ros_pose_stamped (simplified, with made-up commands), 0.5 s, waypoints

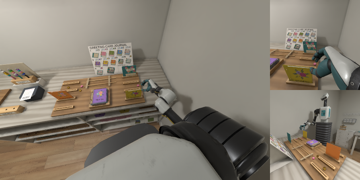R 404 -264 180, 50 47 -73, 85 -45 29, 26, tips 15 26 124, 24 67 125, 6 67 125, -10 40 66, -21 39 60. Base. Head -25 55. Camera 55 -35 733, 52 -24 -82, -42 -91 0
pose: {position: {x: 0.4039, y: -0.2645, z: 0.1800}, orientation: {x: -0.771, y: -0.520, z: -0.362, w: 0.059}}
gripper: {position: 0.0261}
thumb: {thumb_x: 0.0149, thumb_y: 0.0261, thumb_z: 0.1242}
index: {index_x: 0.0239, index_y: 0.0671, index_z: 0.1250}
middle: {middle_x: 0.0061, middle_y: 0.0675, middle_z: 0.1252}
ring: {ring_x: -0.0097, ring_y: 0.0403, ring_z: 0.0659}
little: {little_x: -0.0214, little_y: 0.0394, little_z: 0.0598}
base: {forward: 0.0000, left: 0.0000, turn_left: 0.000}
head: {pan: -0.438, tilt: 0.960}

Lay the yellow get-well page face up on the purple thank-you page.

pose: {position: {x: 0.4060, y: -0.2441, z: 0.1540}, orientation: {x: -0.768, y: -0.522, z: -0.366, w: 0.051}}
gripper: {position: 0.0197}
thumb: {thumb_x: 0.0150, thumb_y: 0.0294, thumb_z: 0.1243}
index: {index_x: 0.0229, index_y: 0.0671, index_z: 0.1250}
middle: {middle_x: 0.0061, middle_y: 0.0663, middle_z: 0.1252}
ring: {ring_x: -0.0107, ring_y: 0.0403, ring_z: 0.0659}
little: {little_x: -0.0214, little_y: 0.0393, little_z: 0.0588}
